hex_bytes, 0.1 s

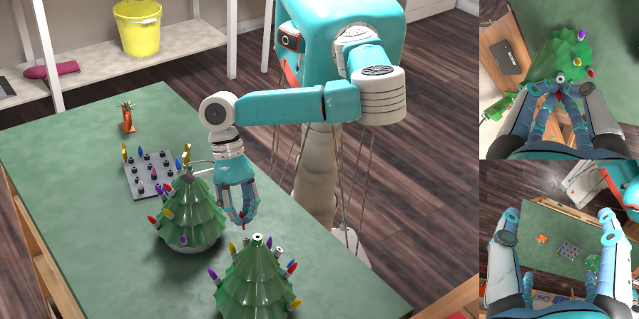R -86 481 1504, 0 100 0, 17 0 -98, 126, tips 0 -73 123, 72 0 123, 0 72 123, -72 0 123. L 14 770 796, 20 88 -43, -86 37 35, 7, tips 0 10 122, 10 0 123, 0 -10 122, -10 0 123. Base. Camera 970, 1 62 79, 100 -1 0

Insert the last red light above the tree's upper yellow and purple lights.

8008008008008008000008008008008008008008008008008008008007FB800837800800800FFF800800800800800800800800800800800800800800800
